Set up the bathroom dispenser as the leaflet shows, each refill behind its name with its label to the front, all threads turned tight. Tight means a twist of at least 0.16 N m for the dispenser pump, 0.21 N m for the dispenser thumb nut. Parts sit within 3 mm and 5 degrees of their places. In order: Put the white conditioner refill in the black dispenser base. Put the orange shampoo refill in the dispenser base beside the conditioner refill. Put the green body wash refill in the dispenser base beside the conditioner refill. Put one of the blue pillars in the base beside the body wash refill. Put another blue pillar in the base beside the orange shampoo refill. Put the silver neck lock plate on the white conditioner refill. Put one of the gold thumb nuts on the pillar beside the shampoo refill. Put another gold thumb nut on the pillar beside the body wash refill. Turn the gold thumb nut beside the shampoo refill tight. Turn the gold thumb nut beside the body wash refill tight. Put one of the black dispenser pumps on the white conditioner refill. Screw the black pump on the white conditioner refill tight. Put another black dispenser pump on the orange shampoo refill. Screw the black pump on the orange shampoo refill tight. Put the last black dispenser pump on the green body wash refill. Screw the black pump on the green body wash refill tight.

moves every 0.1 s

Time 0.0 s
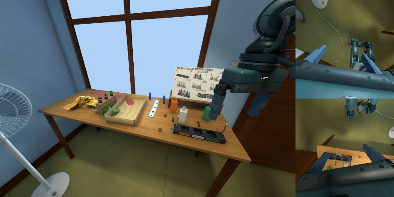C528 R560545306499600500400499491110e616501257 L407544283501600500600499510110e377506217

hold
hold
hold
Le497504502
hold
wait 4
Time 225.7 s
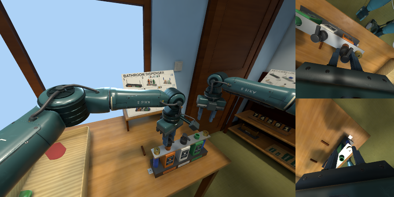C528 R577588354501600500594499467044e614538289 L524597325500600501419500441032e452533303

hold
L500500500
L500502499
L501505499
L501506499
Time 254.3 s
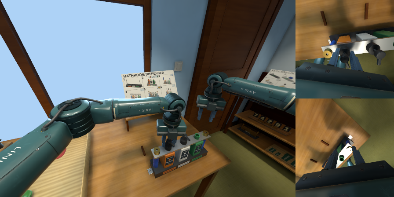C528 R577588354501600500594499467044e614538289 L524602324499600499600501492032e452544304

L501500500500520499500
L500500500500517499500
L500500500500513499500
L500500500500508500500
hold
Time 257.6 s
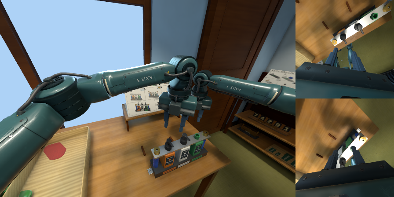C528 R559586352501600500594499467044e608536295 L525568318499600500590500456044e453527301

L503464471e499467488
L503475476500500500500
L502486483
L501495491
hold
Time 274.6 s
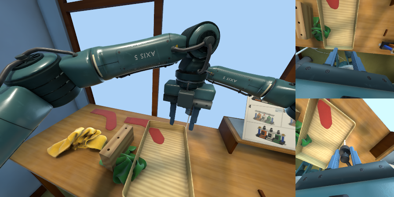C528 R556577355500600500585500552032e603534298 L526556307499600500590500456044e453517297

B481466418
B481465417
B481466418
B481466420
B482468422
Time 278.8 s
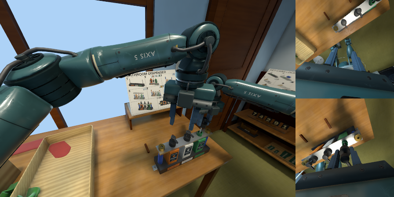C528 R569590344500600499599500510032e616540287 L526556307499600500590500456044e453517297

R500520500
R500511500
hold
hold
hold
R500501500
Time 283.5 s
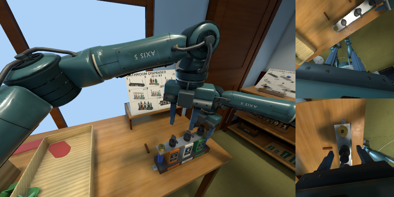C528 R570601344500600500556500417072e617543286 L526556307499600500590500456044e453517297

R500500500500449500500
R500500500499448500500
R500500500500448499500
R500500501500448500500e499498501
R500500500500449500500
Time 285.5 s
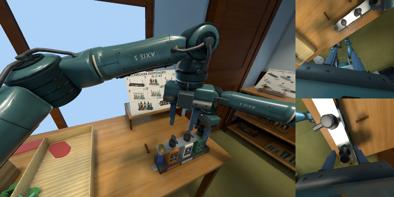C528 R570601344500600499481501598051e617544286 L526556307499600500590500456044e453517297

R500500500500501500460
R500500500500501500460
R500500500500500500467
hold
hold
hold
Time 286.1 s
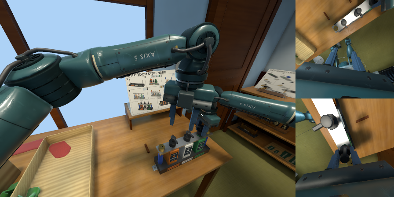C528 R570601344500600499482501598032e617544286 L526556307499600500590500456044e453517297

R500500500501521500500
R500500500501542500500
R500500500500551500500e499497501
R500500500500551500500
R500500499501552500500
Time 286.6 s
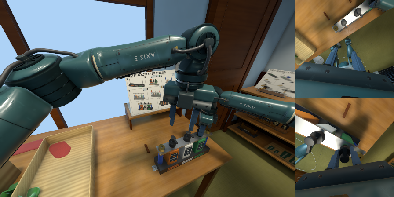C528 R570602344500600499555501583032e617544286 L526557307499600500590500456044e453517297

R500500499501552500500
R500501500500552500500
R499501500500552500500e500496499
R499501500500551500500
R499501499500551500500
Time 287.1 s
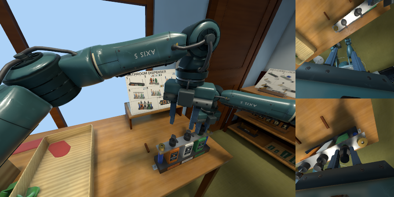C528 R570600344500600499600500504032e617542286 L526555307499600500590500456044e453516297

R500501499500552500500
R500501499501552501500
R499501500500552501500
R499501500500552500500
R499501500500551500500
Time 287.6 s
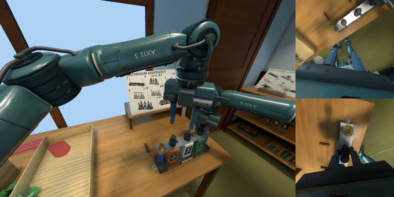C528 R570600344500600500561500421032e617543286 L526555307499600500590500456044e453516297

R499501500500551501500e500497500
R500501500500552501500
R499501500500552501500
R499501500500552501500
R500501500500548501526
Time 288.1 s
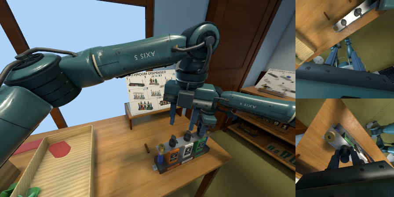C528 R570601344500600500471500404032e617543286 L526556307499600500590500456044e453517297

R500500500500530500500
R500499500500512500538
hold
hold
hold
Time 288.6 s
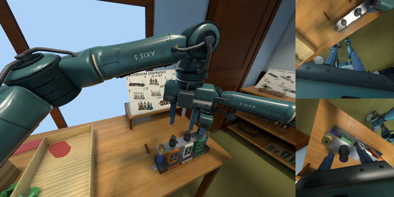C528 R570601344500600500454500411072e617543286 L526556307499600500590500456044e453517297

hold
hold
R500500500500496500500
R500500500500478500500
R500500500500458500500e499497501
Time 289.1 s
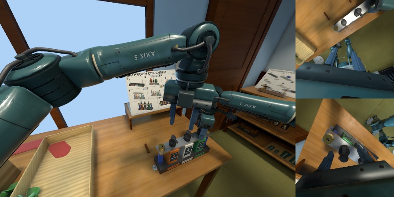C528 R570601344500600500474500403072e617543286 L526556307499600500590500456044e453517297

R500499500500448500500
R500499500500446500500
R500500500500446500500
R500500500500446499500
R500500500500446499500
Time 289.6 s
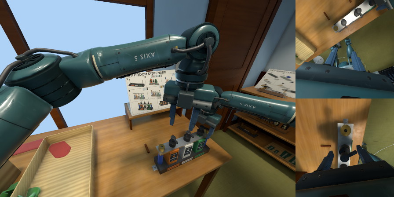C528 R570601344500600500567500425072e617544286 L526556307499600500590500456044e453517297

R500500500500445500500e499498501
R500500500500446500500
R500499500500446500500
R500500500500446500500
R500500500500446500500
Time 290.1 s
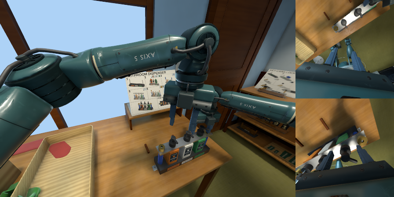C528 R570601344499600500599501516072e617544286 L526557307499600500590500456044e453517297

R500500500500446499500
R500500500500446499500e499499501
R500499500500446500500
R500499500499446500500
R501500500499446500500
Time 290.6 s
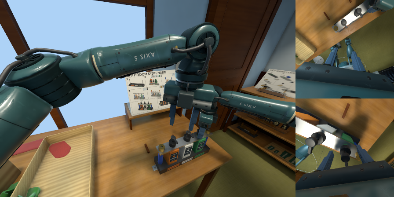C528 R570601344500600499541500591072e617544286 L526556307499600500590500456044e453517297

R500500500500446500500e499498501
R500500500500446500500
R500499500500446500500
R500500500500446499500
R500500500500446499500
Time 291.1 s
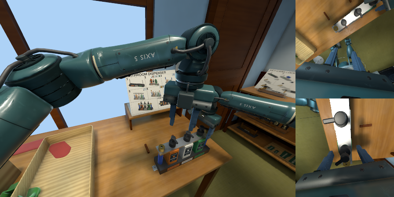C528 R570601344501600500446500584072e617545286 L526557307499600500590500456044e453517297

R500500499500446500500
R500500500500446500500e501498498
R501500500500446500500
R500499500499446499500
R500499500499446499500
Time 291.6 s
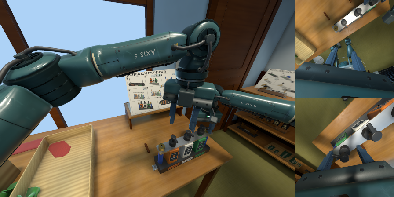C528 R570599344500600500400500500072e617543286 L526555307499600500590500456044e453516297

R500500500500449500500
R500500500500468500500
R500500500500488500500
hold
R500500500500500500460
R500500500500501500460
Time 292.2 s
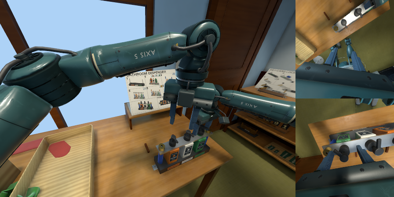C528 R570599344500600500408500462072e618544286 L526555307499600500590500456044e453516297

R500500500500501500460
hold
hold
R500500500500500500460
R500500500500500500460
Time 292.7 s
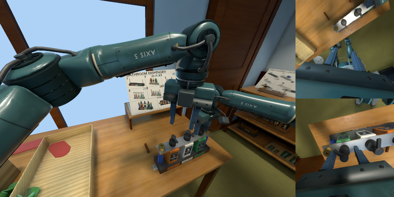C528 R570599344500600500407500463052e618544286 L526555307499600500590500456044e453516297

R500500500500500500460
R500500500500500500460
R500500500500500500466
hold
hold
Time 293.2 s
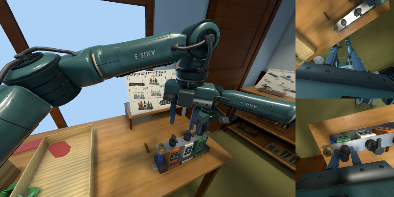C528 R570599344500600500407500463032e618544286 L526555307499600500590500456044e453516297

R500500500500522500500e500497500
R500501500500544500500
R500501500500553500500
R500501500500554500500
R500501500500554500500e499498501
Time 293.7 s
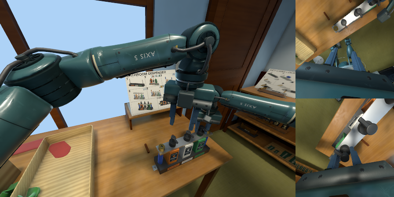C528 R570600344500600500409500541032e617544286 L526556307499600500590500456044e453517297

R500501500500554500500
R500501500500554500500
R500501500500554500500
R500501500500554500500
R500501499500554501500e499497501
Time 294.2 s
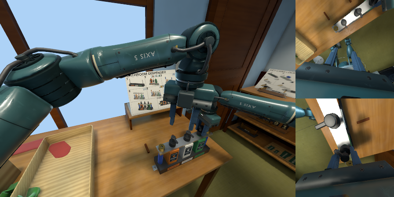C528 R570600344501600500484500599032e617544286 L526556307499600500590500456044e453517297

R500501499500554501500
R500501499500554500500
R500501500500554500500
R500501500500554501500
R500501500500554501500
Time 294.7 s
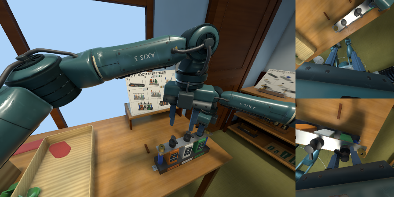C528 R570601344500600500574500567032e617544286 L526557307499600500590500456044e453517297

R500501499500554500500e500496499
R500501499500554500500
R500501499500554500500
R500501499500555500500
R500501499500554500500
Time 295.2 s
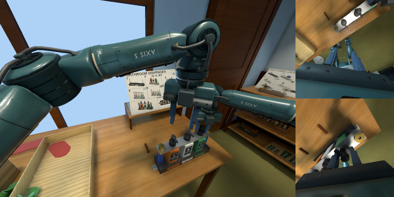C528 R570600344500600500597500474032e617542286 L526555307499600500590500456044e453516297

R500501499500554500500
R500501499500554501500
R500501499500554501500e500497500
R499501500500554500500
R499501500500554500500
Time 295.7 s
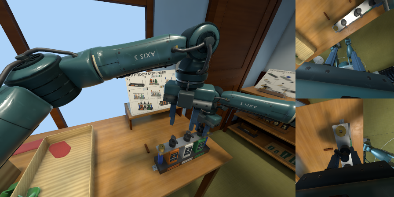C528 R570601344500600500532500405032e617543286 L526556307499600500590500456044e453517297

R500501500500554500500
R500501500500554501500
R500501500501551501540
R500501500500532500500e500498500
R500500500500512500500
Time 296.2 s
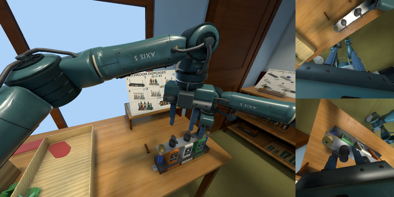C528 R570602344500600500456500410049e617544286 L526557307499600500590500456044e453517297

hold
hold
hold
hold
hold
R500500500500496500500
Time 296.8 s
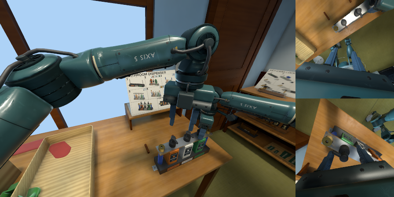C528 R570602344500600500456500410072e618543286 L526557307499600500590500456044e453517297

R500500500500477500500
R500500500500457500500
R500500500500446499500
R500500500500444499500
R500500500500444500500e499499501
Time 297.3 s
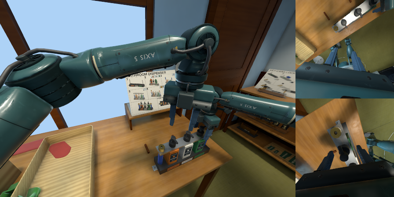C528 R570601344500600500527500404072e618544286 L526557307499600500590500456044e453517297

R500500500499444500500
R500499500500444500500
R500500500500444500500
R500500500500444499500e499498501
R500500500500443499500
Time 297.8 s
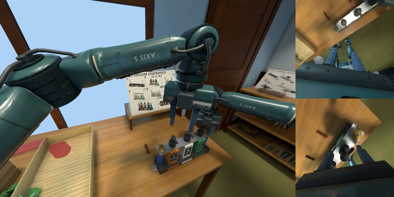C528 R570602344500600500596500474072e617544286 L526557307499600500590500456044e453517297

R499499500500443500500
R500500500500444500500
R501500500500444500500
R500500500500444500500
R500499500500444500500e499499501
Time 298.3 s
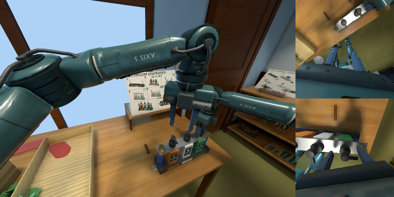C528 R570601344500600500572500570072e618545286 L526557307499600500590500456044e453517297

R500500500500444499500
R500500500500444499500
R500500500499444500500
R500500500499444500500e500497499
R500500500500447500500
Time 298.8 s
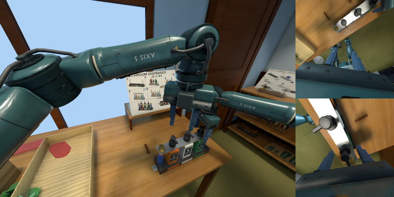C528 R570601344500600500477500597072e617544286 L526556307499600500590500456044e453517297

R500499500500466500500
hold
hold
R499500500500500500460
R500500500500500500460
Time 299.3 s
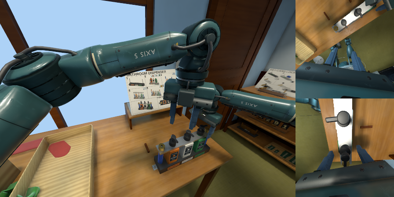C528 R570599344500600500449500586072e617543286 L526555307499600500590500456044e453516297

R500500500500500500460
R500500500500500500460
R500500500500500500460
R500500500500500500460
R500500500500500500464
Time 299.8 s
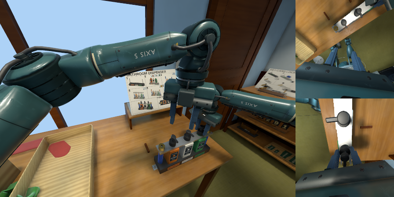C528 R570599344500600500449500586032e617543286 L526555307499600500590500456044e453516297

hold
hold
hold
R500500500500523500500
R500500500500547500500
R500501500500556500500
